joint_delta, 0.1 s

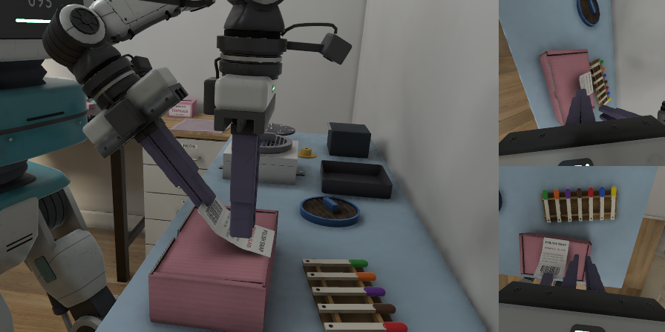R joints 100 20 -101 62 -78 88 26, 582 -147 133, 0 0 -100, 26 -97 0, 16. L joints 103 -12 -107 87 -113 87 27, 498 -86 124, 62 16 -77, 74 19 64, 0. Torso joints 308. Base. Camera 750 -560 344, -35 88 -31, 92 38 5

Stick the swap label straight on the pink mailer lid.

R492478500533496485554500 L488494490504491497515501 B500500500
